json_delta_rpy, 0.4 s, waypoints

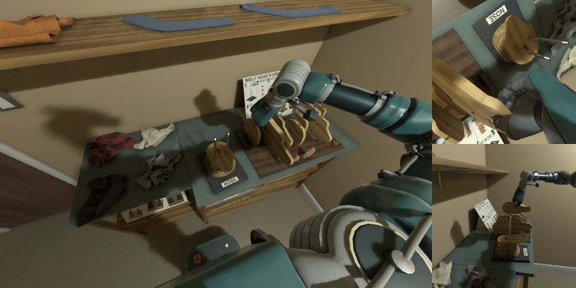R 454 -370 324, 46 -60 -66, -2 73 -68, 11, tips 15 33 124, 24 59 126, 6 58 125, -10 42 56, -22 42 51. Base. Head -20 53. Camera 122 -31 723, 56 -20 -80, -34 -94 0

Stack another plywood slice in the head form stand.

{"arm": {"position": {"x": -24.0, "y": 80.2, "z": 12.9}, "rotation": {"roll": -25.9, "pitch": -1.3, "yaw": 2.2}, "grip": 0.00, "thumb": {"thumb_x": 2.0, "thumb_y": 19.8, "thumb_z": -6.4}, "index": {"index_x": -2.0, "index_y": -11.3, "index_z": -4.1}, "middle": {"middle_x": -0.5, "middle_y": -9.3, "middle_z": -4.4}, "ring": {"ring_x": -0.1, "ring_y": -0.5, "ring_z": 0.7}, "little": {"little_x": 0.5, "little_y": -0.4, "little_z": 0.2}}, "head": {"pan": 0.1, "tilt": -0.1}}
